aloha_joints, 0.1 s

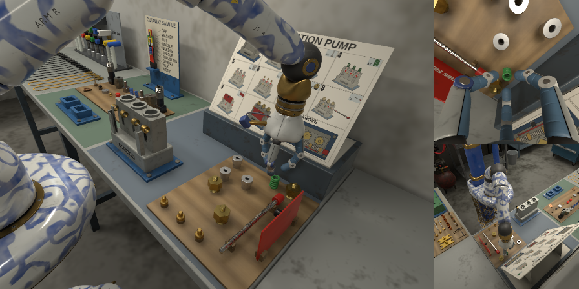R joints 18 48 -14 75 12 58 -45, 568 -246 880, 0 0 -100, 98 21 0, 33, tips 0 -24 146, 21 12 146, -21 12 147. Torso joints 512. Base. Camera 110 -453 1237, 63 56 -54, 69 -72 7
[0.309, 0.838, -0.236, 1.310, 0.204, 1.019, -0.789, 0.23, 0.000, -0.024, 0.146, 0.021, 0.012, 0.146, -0.021, 0.012, 0.147, 0.512, 0.000, 0.000, 0.000]

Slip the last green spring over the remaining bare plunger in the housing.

[0.318, 0.859, -0.234, 1.295, 0.207, 1.002, -0.792, 0.23, 0.000, -0.024, 0.146, 0.021, 0.012, 0.146, -0.021, 0.012, 0.147, 0.512, 0.000, 0.000, 0.000]
